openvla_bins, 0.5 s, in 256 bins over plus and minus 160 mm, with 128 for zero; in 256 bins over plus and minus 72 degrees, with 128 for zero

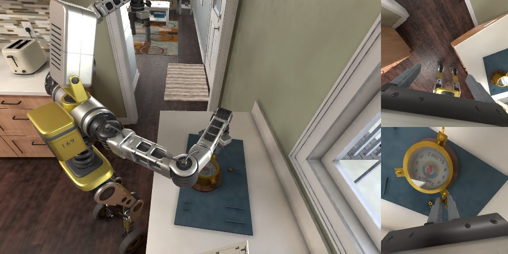R 118 108 930, -6 72 69, -55 -60 58, 14. L -259 -476 1026, -6 72 69, 74 49 -45, 110. Base. Camera 846, 6 -72 -69

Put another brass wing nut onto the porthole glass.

128 136 135 128 128 128 15 128 128 128 128 128 128 255 128 128 128
